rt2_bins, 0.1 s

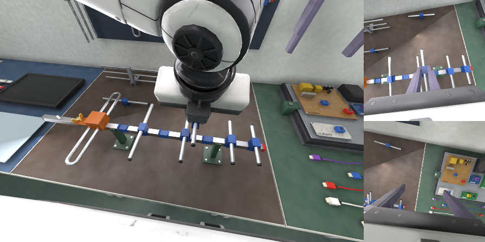R 550 -285 273, 0 0 -100, 0 -100 0, 128. L 369 5 165, 39 0 -92, -2 -100 -1, 19. Base. Head 8 52. Camera 145 10 434, 61 9 -78, 14 -99 0

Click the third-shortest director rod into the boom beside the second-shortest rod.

0 128 128 128 128 128 128 0 123 118 124 128 128 128 255 128 128 128 128 128
